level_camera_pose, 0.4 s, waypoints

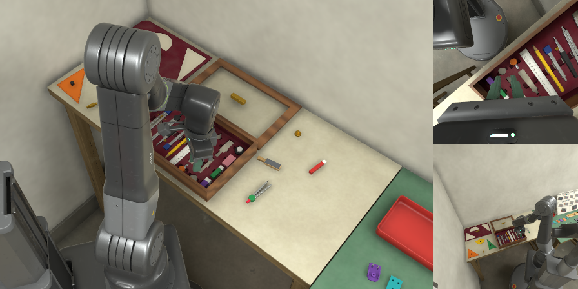R -51 1086 773, -10 99 -3, -27 0 96, 21. Base. Camera 1148, 0 79 61, 100 0 0
R487772443490599497473500596021 B500500500

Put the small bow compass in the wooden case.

R496768440493600502530501595021
